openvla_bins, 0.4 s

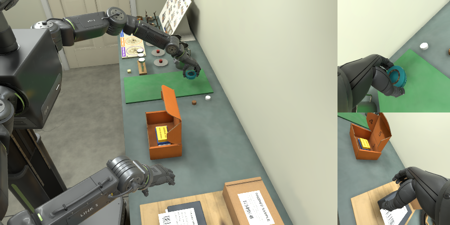R -39 220 795, 1 72 69, 73 -48 49, 62, tips 12 2 105, 18 76 105, 3 76 105, -11 77 102, -23 78 91. L 118 -199 1396, 1 73 69, -99 11 -9, 51, tips 12 -7 105, 18 -71 106, 3 -70 106, -11 -65 102, -23 -66 91. Base. Camera 889, -2 -72 -69

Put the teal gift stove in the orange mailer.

128 128 128 128 128 128 196 128 128 128 128 128 128 128 128 128 128 128 128 128 128 128 79 140 75 128 128 128 114 128 128 128 128 128 128 128 128 128 128 128 128 128 128 128 128 128 128
